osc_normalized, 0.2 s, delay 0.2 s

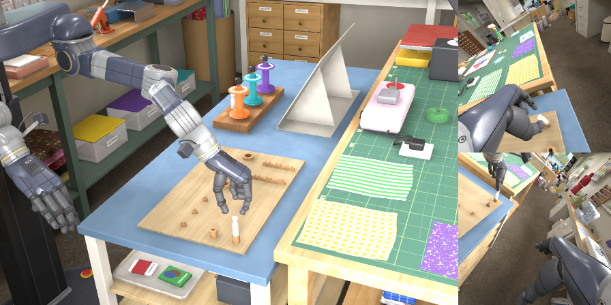R 457 -259 173, 0 0 -100, 100 0 0, 96, tips 15 -12 123, 21 106 124, 4 106 125, -13 107 122, -28 104 102. L 733 16 105, 7 -16 -99, -93 -37 0, 13, tips 15 -27 124, 15 -67 125, 7 -43 74, -10 -41 66, -21 -40 59. Base. Camera 1282 -827 808, -48 73 -48, 85 53 -5

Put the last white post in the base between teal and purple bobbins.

[0.000, 0.000, 0.000, 0.000, 0.000, 0.000, -1.00, 0.000, 0.000, 0.000, 0.000, 0.000, 0.000, 0.000, 0.000, 0.000, 0.000, 0.000, 0.000, 0.000, 0.000, 0.000, 0.002, 0.001, -0.092, 0.000, 0.000, 0.000, 0.73, 0.000, 0.000, 0.000, 0.000, 0.000, 0.000, 0.000, 0.000, 0.000, 0.000, 0.000, 0.000, 0.000, 0.000, 0.000, 0.000, 0.000, 0.000]
